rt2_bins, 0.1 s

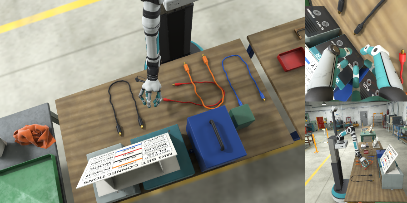R 536 -355 149, 59 -36 -72, 28 93 -23, 46, tips 0 -31 147, 30 -10 147, 18 25 147, -18 25 147, -30 -10 147. Base. Camera 1017 -365 1490, -34 2 -94, 33 94 -10

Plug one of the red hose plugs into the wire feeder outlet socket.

0 128 130 128 140 123 107 180 128 128 128 128 128 128 128 128 128 128 128 128 128 128 128 128 128 128
